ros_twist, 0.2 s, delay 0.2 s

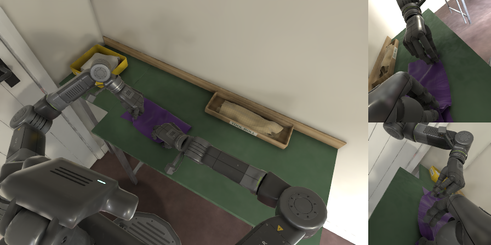R 445 86 22, 9 36 -93, 22 90 37, 26, tips 15 27 124, 24 68 125, 7 68 125, -10 40 66, -22 39 60. L 486 232 36, 0 -3 -100, -11 99 -3, 0, tips 14 -36 126, 23 -50 126, 4 -48 126, -10 -43 56, -22 -42 51. Base. Camera 146 -154 775, 47 23 -85, 49 -87 4

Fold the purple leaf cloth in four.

right_twist: {linear: {x: -0.011, y: -0.023, z: 0.000}, angular: {x: -0.04, y: 0.02, z: 0.00}}
right_gripper: {position: 0.030}
right_thumb: {thumb_x: 0.000, thumb_y: -0.005, thumb_z: -0.003}
right_index: {index_x: 0.000, index_y: 0.000, index_z: 0.000}
right_middle: {middle_x: 0.000, middle_y: 0.000, middle_z: 0.000}
right_ring: {ring_x: 0.000, ring_y: 0.000, ring_z: 0.000}
right_little: {little_x: 0.000, little_y: 0.000, little_z: 0.000}
left_twist: {linear: {x: 0.000, y: 0.000, z: 0.000}, angular: {x: 0.00, y: 0.00, z: 0.00}}
left_gripper: {position: 0.000}
left_thumb: {thumb_x: 0.000, thumb_y: 0.000, thumb_z: 0.000}
left_index: {index_x: 0.000, index_y: 0.000, index_z: 0.000}
left_middle: {middle_x: 0.000, middle_y: 0.000, middle_z: 0.000}
left_ring: {ring_x: 0.000, ring_y: 0.000, ring_z: 0.000}
left_little: {little_x: 0.000, little_y: 0.000, little_z: 0.000}
cmd_vel: {linear: {x: 0.000, y: 0.000}, angular: {z: 0.00}}
